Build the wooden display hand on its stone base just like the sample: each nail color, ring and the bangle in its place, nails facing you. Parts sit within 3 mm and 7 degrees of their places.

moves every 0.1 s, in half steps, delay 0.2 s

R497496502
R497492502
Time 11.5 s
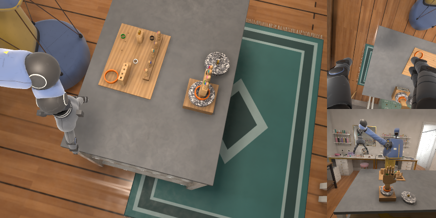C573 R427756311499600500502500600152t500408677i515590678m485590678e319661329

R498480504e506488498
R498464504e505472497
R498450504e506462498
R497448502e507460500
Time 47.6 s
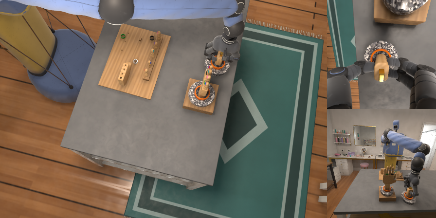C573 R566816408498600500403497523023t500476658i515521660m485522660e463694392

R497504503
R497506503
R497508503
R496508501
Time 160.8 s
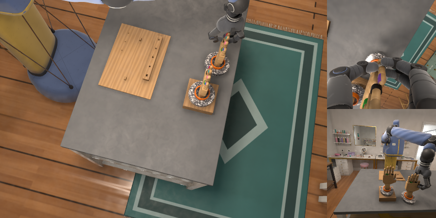C573 R569802423500600500599500514009t500482658i515507659m485518659e464685400

Rt500501500m500499500
Rt500499500i500501500m500501500
Rt500498500i500503500m500502499
Rt500496500i500504500m500504499
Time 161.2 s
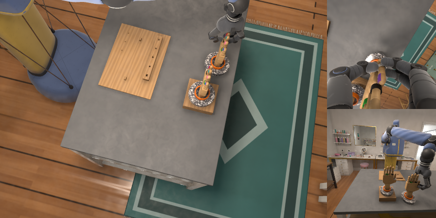C573 R570801423500600500599500514009t500481658i515507659m485518660e463685400

Rt500495500i500505500m500505500
Rt500498500i500511501m500503501
Rm500499500
Ri500507501m500498500
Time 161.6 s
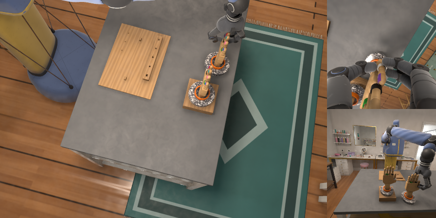C573 R569801423500600500599500514015t500478658i515510659m485521659e463685400

hold
R497496503
R497484503
R497466503
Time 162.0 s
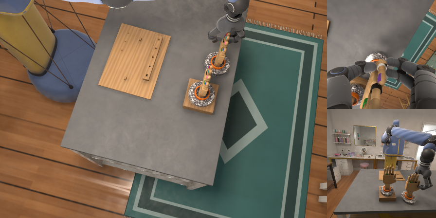C573 R570801423500600500599500514022t500477658i515521660m485522660e463685400

R496438501
R493418504t500496500i500504500m500504500
R481412515500494500500t500487502i500513500m500512500
R465424532501488501500t500484506i500519509m500518509e487446498
